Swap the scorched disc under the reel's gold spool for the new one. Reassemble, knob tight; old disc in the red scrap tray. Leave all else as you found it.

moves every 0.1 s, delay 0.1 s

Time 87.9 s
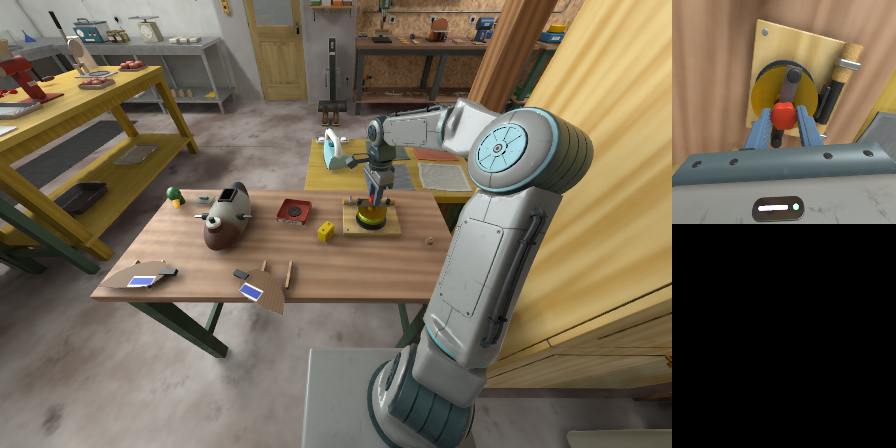C546 R532621392500600499480501598031e558535310

R500499499501563500500e487501506
R500499499501562500500
R500499499501557500500
R500499499500552500500
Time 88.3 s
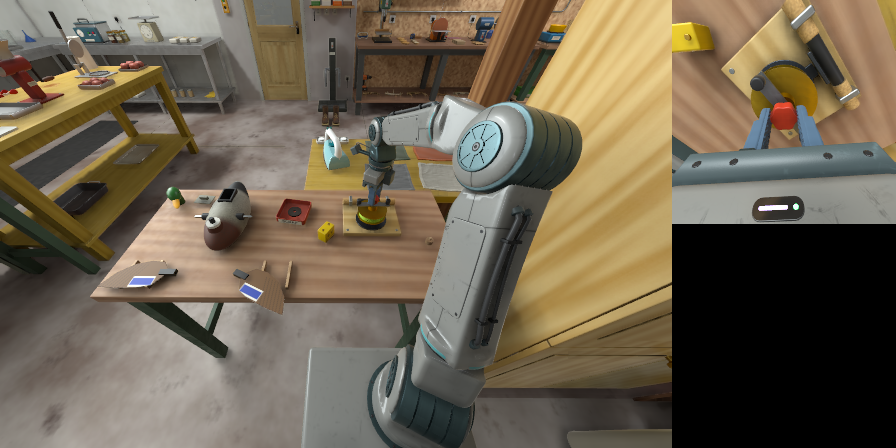C546 R532621391500600499571501571031e550533308

R501499500501540500500e485503508
R501499500501522499500
hold
hold
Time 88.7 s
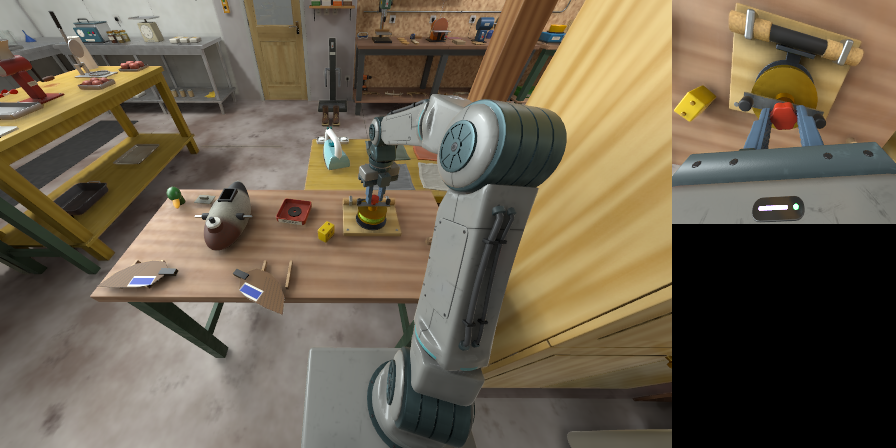C546 R532621392499600500595501531031e547532308

hold
R501499500501499500515
hold
hold
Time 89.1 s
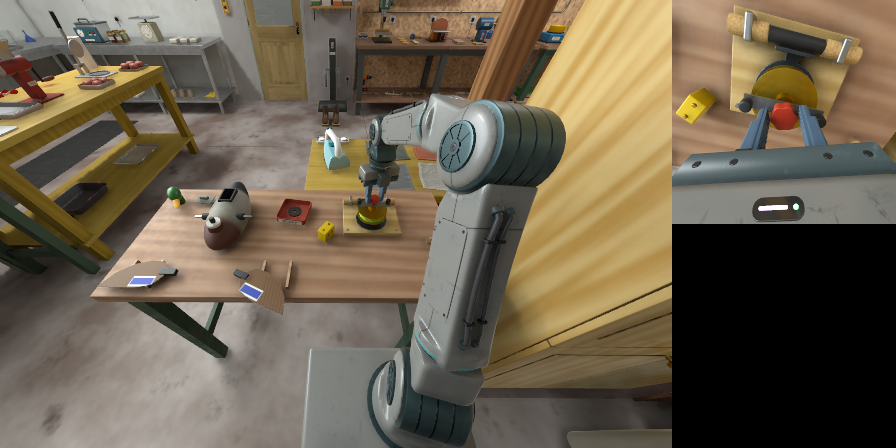C546 R532621392499600500595501531046e547532308

R501501498
R501501498500488499500
R501501498500465499500
R502501499500446500500
